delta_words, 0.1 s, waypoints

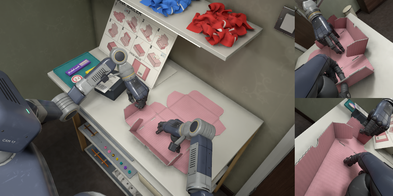R 125 910 556, 0 100 3, -64 -3 77, 96, tips 15 -10 123, 23 106 124, 6 106 125, -10 40 66, -22 39 60. L -10 877 707, 3 100 -2, -72 3 69, 0, tips 18 -35 106, 19 -50 107, 7 -44 70, -10 -40 62, -21 -39 56. Base. Camera 925, 3 76 65, 100 -4 0

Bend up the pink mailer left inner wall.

R right 2 down 15 near 2 tipnear 3 tipright 1 close 9t500504501m498492504r500499499l500500500 L right 8 up 24 near 8 tipaway 6 tipleft 7t500492497i502507496m500500496r500500497l500500497 B500500500
